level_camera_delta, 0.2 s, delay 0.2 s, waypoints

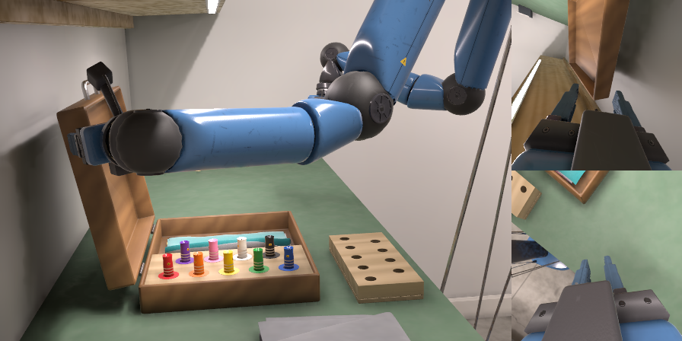R 149 285 1499, -20 94 -27, -81 0 59, 29. L -234 144 898, -48 10 87, -87 9 -49, 65. Base. Camera 449, -1 22 98, 100 4 0

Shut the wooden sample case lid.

R500501500500502500500 L484486506506493495500 B500500500
